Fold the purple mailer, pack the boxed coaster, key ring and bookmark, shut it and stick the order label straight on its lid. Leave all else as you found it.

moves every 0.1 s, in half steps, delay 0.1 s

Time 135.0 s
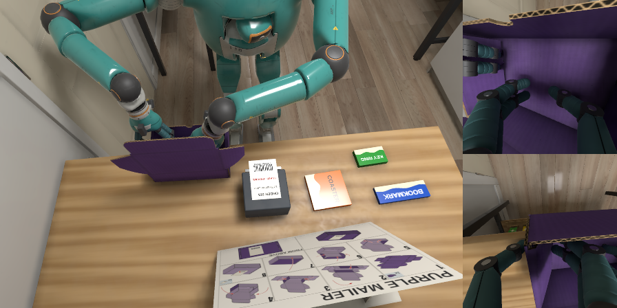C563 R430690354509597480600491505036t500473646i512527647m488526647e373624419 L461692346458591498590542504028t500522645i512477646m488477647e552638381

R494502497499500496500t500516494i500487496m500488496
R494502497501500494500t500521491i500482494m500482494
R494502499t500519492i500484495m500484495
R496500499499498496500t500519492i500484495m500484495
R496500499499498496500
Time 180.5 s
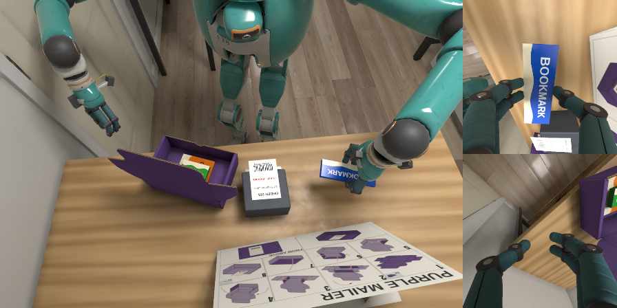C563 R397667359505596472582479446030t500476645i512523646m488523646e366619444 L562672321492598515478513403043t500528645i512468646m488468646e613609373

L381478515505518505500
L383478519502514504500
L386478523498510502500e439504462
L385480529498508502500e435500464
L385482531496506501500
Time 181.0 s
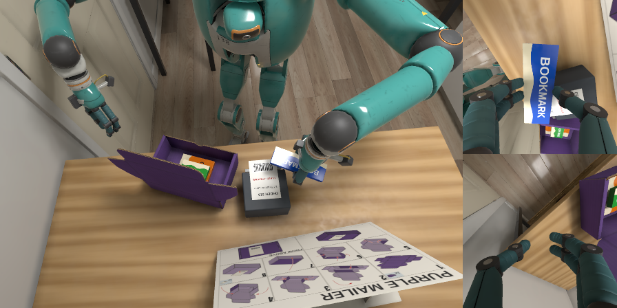C563 R398667359505596472582479446030t500476645i512523646m488523646e366619444 L530666326491598518464514408043t500528645i512468646m488468646e597613361

L385486531494502499500
L383492527494500499500
L382496523492498497500
L381502517491496495500
L381510513489496495500e389496486
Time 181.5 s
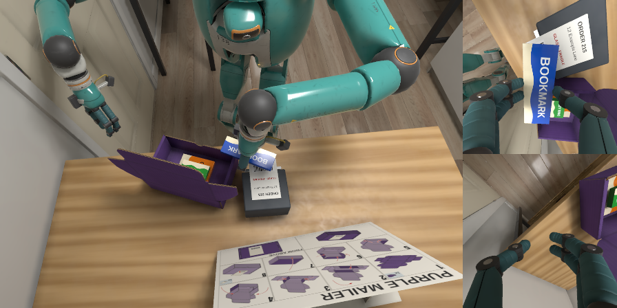C563 R398667359505596472582480446030t500476645i512523646m488523646e366619444 L498664333494599512463509407043t500528645i512468646m488468646e574615352

L380516507489494495500
L381518501489494495500
L381522497489494495500
L391522496489494495500
L433514497494496497500
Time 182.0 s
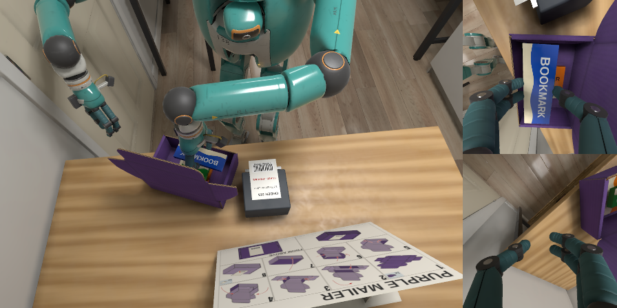C563 R397667359505596472582480446030t500476645i512523646m488523646e366619444 L465669333499600502468502405043t500528645i512468646m488468646e541614352

L478504499
hold
hold
L502500498498500500500
L500500500
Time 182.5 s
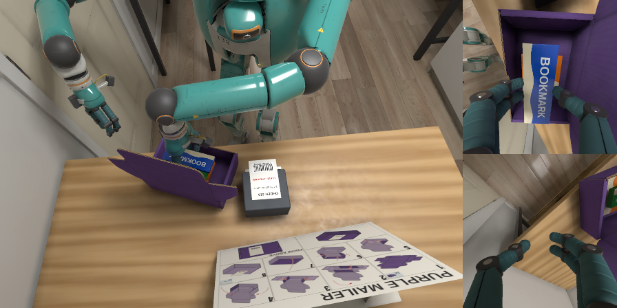C563 R398667359505596472582479446030t500476645i512523646m488523646e366619444 L460670333500600500470500405043t500528645i512468646m488468646e531614355

L500520500
L502556498
L502572498
L500558498500498500500
L498540498
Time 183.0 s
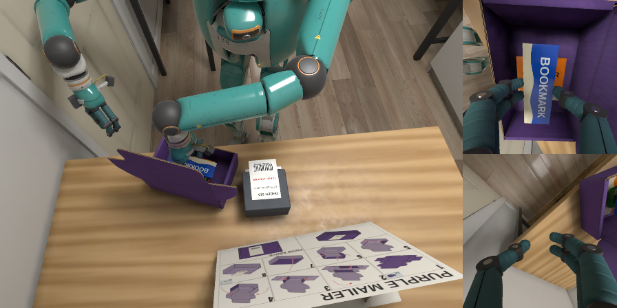C563 R397667359505596472582479446030t500476645i512523646m488523646e366619444 L460681333500600500470500405043t500528645i512468646m488468646e531620355

L500532500e496510502
L500522500
L500510500
hold
hold
L500500500
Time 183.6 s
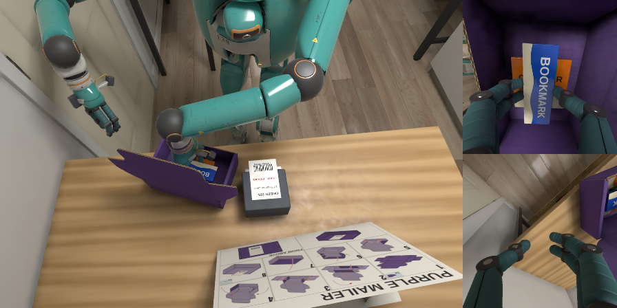C563 R398667359505596472582479446030t500476645i512523646m488523646e366619444 L460687333500600500470500405043t500528645i512468646m488468646e530623356

hold
hold
hold
L500500500
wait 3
Lt500494499i500505500m500504500
Lt500498500i500501500m500501500
Lt500501500i500499500m500499500
Lt500502500i500498500m500498500
hold
hold
Lt500502500i500497500m500497500
Lm500499500
Lt500504500i500499500
Lt500504500i500501500m500501500
Lt500505500i500499500m500498500
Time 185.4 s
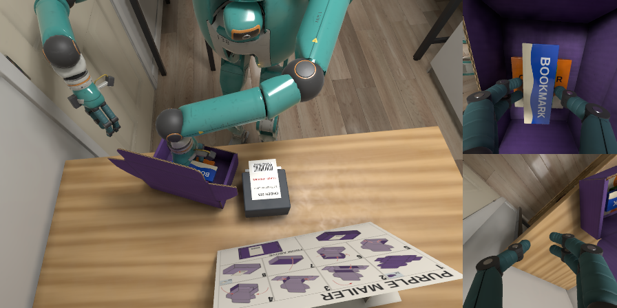C563 R397667359505596472582479446030t500476645i512523646m488523646e366619444 L460687333500600500470500405051t500532645i512464647m488465647e530623356

Lt500504500
Lm500498500
hold
L500494500
L500472500
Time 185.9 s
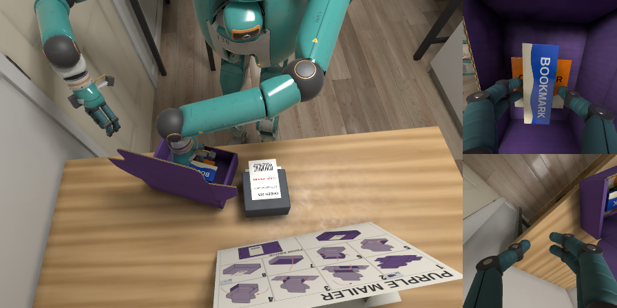C563 R397667359505596472582479446030t500476645i512523646m488523646e366619444 L460687333500600500470500405057t500537645i512463646m488463647e530623356

L502444502
L513414504
L521404509500496500500
L516432512500474502500
L508466513501452504500t500499500i500501500m500501500
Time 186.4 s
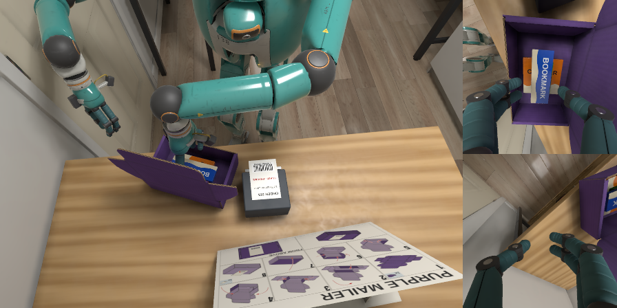C563 R397667359505596472582479446030t500476645i512523646m488523646e366619444 L462668334499600499474499403057t500538645i512463646m488463647e534614354

L504478512501442506500t500495500i500503500m500503500
L503474508503442508500t500499500i500501500m500501500e519488493
L504468503506444511500t500496500i500503500m500503500
L506460497506444515500t500499500i500501500m500501500
L505454493511444519500t500496500i500503500m500503500
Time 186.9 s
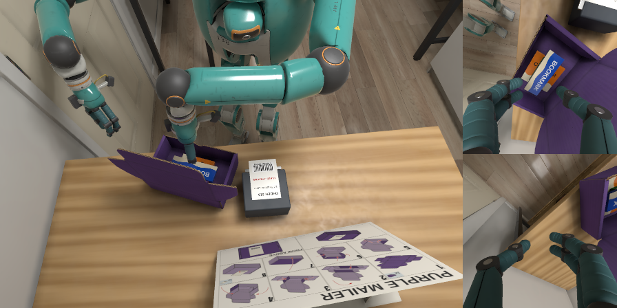C563 R397667359505596472582479446030t500476645i512523646m488523646e366619444 L463660336492600499526501404052t500535645i512465647m488465647e540612352

L506448487513444521500t500499500i500501500m500501500
L510440481517446520500t500501500i500501500m500501500
L511434476519450522500t500499500
L512432470523452521500t500496500i500503500m500503500
R505494493501504496500 L514430466527452521500t500499500i500501500m500501500
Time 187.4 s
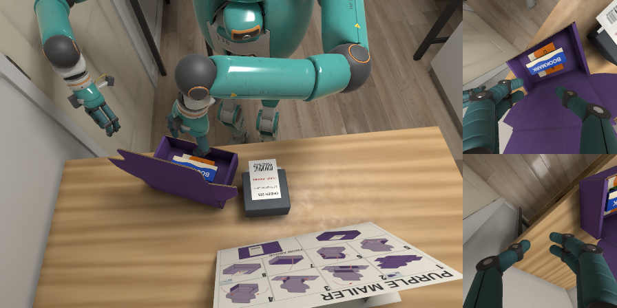C563 R397667359505596472582479446030t500476645i512523646m488523646e366619444 L465644331472596504568522430049t500533645i512467647m488466647e549609350

R520464471504520483500 L513430464529454522500t500497499i500503499m500504499
R536436449508534471500 L513434462531456522500t500499500i500503500m500503500
R541424442510538464500 L515442460535458520500t500496500
R542424448509540462500 L513448462539458517500t500494499i500504500m500504500e510486501
R541426460509540462500 L512454466540460515500t500501500i500500501m500501500
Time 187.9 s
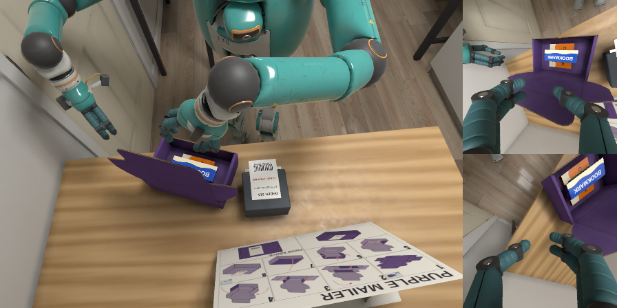C563 R405653348520594474559467427030t500476645i512523646m488523646e370618434 L469626321450585514582552475041t500529645i512470646m488470647e555606350

R542426468509538462500 L512460468540462515500t500501500i500500501
R543426472509536461500 L512472470542462513500t500502501i500501500m500501500
R543422474511534458500 L512478470543462508500
R543420470513532458500 L511484474545464506500
R540418463515530458500 L509492479545466506500
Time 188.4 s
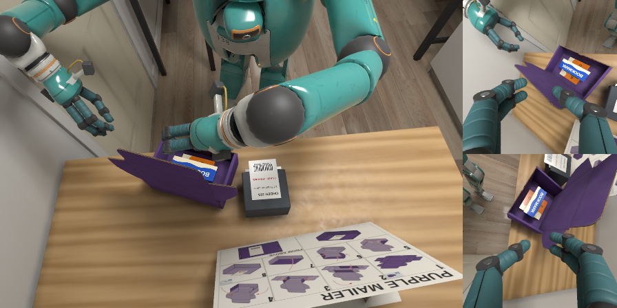C563 R418632340546585473517462409030t500476645i512523646m488523646e375615423 L471617313434571524575560528040t500529646i512472647m488472646e556605350

R538424451516528456500 L508500481547464504500i500501500
R537434441518526455500 L508504483546464500500t500495500i500505500m500505500
R532456437523524457500 L508506485546466498500t500496499i500502500m500502500
R527482440525522456500 L506508487546466496500t500493498i500505499m500505499
R520516449527520458500 L505512489548464494500t500498500i500501500m500501500
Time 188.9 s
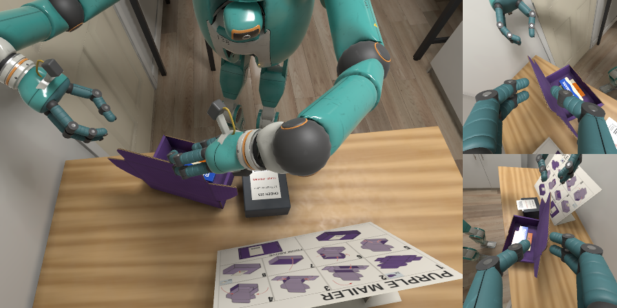C563 R428615326571566474481482404030t500476645i512523646m488523646e386610410 L473617309424558528556538573033t500525645i512475647m488475646e557608350

R513534462527516462500 L505516491547464492500t500496499i500503499m500503499e518512500
R507526479515510478500 L507516491545466490500t500502501i500499501m500499501e518508502
L507514491541470491500t500498500i500502500m500502500e514506500
L502508498525482493500t500502501i500500501m500500501
R498502502 L500504500
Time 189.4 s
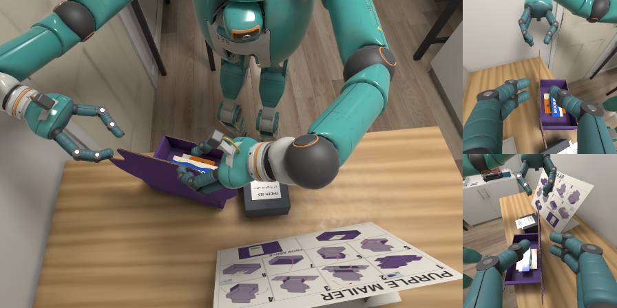C563 R431619319581553475470502405030t500476645i512523646m488523646e393613403 L475621306420553527531500595029t500522645i512477646m488477646e561611350

L500498500500498500500
hold
R500500500502500500500
hold
hold
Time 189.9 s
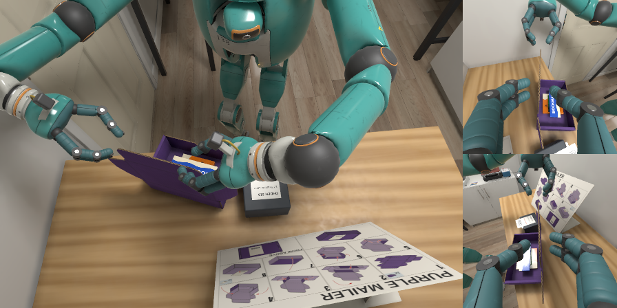C563 R431619319581553475470502405030t500476646i512523646m488523646e393614403 L475621306419553526530498596030t500524646i512477647m488477647e561611350

R504516498498500498500 L498516500501502504500t500499500i500501500m500501500
R508532497497500494500t500505499i500497500m500497500 L496532501503502508500t500495499i500505499m500504499
R508540497497500492500t500503500e493530509 L494542501503500508500t500497500i500504500m500504500
R508536497497500492500t500505498i500497499m500497499 L494536503503500508500t500495499i500505499m500505499
R506532499497500492500t500511496i500491497m500491497 L496532502503500508500t500488496i500510497m500510497
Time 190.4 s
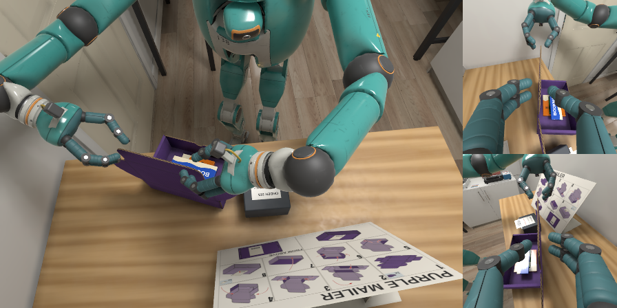C563 R432625318583549474470502405025t500479645i512521646m488521646e392618404 L474627306417549527530498595024t500521645i512480647m488480647e562616351

R504528499497500492500t500504500i500496500m500496500 L496528501503500508500t500496500i500505500m500505500
R502522498497500492500t500501502 L496524501503500508500t500498501
R502520500497500492500t500499503i500499502m500499502 L498522500503500508500t500500501i500501500m500501500
R502512500t500500501i500500501m500500501 L500512500t500500501i500500501m500500501
Rt500507497i500494498m500494498 Lt500496499i500504499m500504499
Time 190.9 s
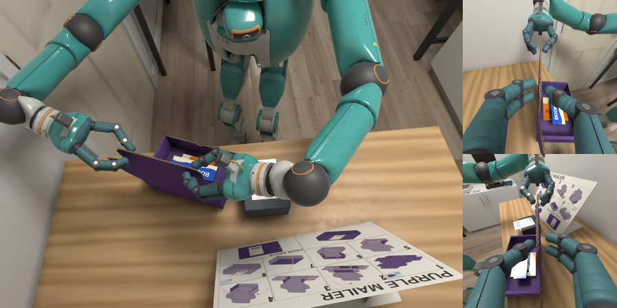C563 R433632318586543473470502405015t500484646i512516646m488516646e392625406 L473634307414542529531498595012t500515645i512486646m488486646e563623352

R500498500t500501500i500498500m500498500 Lt500501501i500500501m500500501
Rt500504499i500497499m500497499 Lt500497499i500503499m500503499
R500502500t500508497i500494498m500494498 L500502500t500500501i500500501m500501501
Rt500516493i500488496m500488496 Lt500497499i500503499m500503499
Ri500489496m500489496 Lt500493497i500506498m500506498
